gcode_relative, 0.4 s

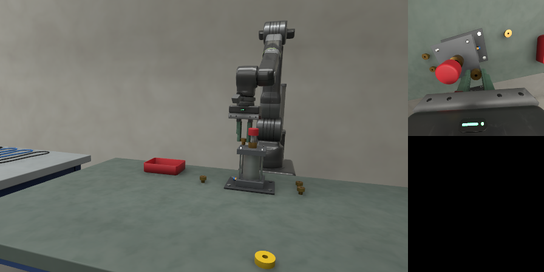R 383 -82 166, 0 0 -100, -15 -99 0, 24. Base. Camera 1301 32 300, -95 -28 -14, -28 96 3

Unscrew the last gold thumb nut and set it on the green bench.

G91 G1 X0.3 Y0.2 Z0.2 A0.0 B0.0 C51.0 S0.0
